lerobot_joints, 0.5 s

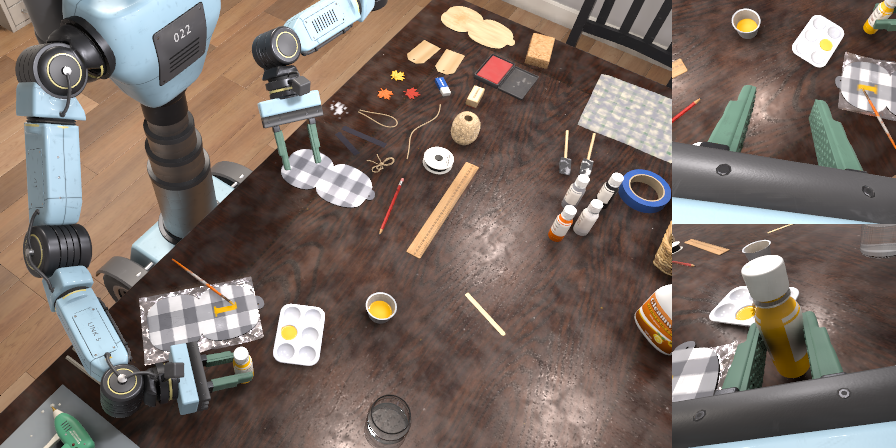R joints 30 39 -4 53 -68 74 -89, 563 -390 815, 57 79 -24, 81 -59 0, 32. L joints 94 21 -87 117 -126 72 -118, 449 -59 998, 58 -41 -71, -63 -78 -7, 48. Torso joints 210. Camera 916 -687 1885, -30 50 -81, 82 57 4
{"right_j1.pos": 29.7, "right_j2.pos": 38.6, "right_j3.pos": -3.8, "right_j4.pos": 52.8, "right_j5.pos": -68.5, "right_j6.pos": 73.7, "right_j7.pos": -88.5, "right_grip.pos": 29, "left_j1.pos": 93.8, "left_j2.pos": 20.5, "left_j3.pos": -86.9, "left_j4.pos": 116.6, "left_j5.pos": -125.5, "left_j6.pos": 71.9, "left_j7.pos": -118.4, "left_grip.pos": 44, "t1.pos": 209.6}

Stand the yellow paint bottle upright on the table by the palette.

{"right_j1.pos": 30.7, "right_j2.pos": 37.8, "right_j3.pos": -4.3, "right_j4.pos": 48.9, "right_j5.pos": -68.6, "right_j6.pos": 74.3, "right_j7.pos": -91.4, "right_grip.pos": 20, "left_j1.pos": 93.8, "left_j2.pos": 20.5, "left_j3.pos": -86.9, "left_j4.pos": 116.5, "left_j5.pos": -125.4, "left_j6.pos": 71.9, "left_j7.pos": -118.5, "left_grip.pos": 44, "t1.pos": 209.6}
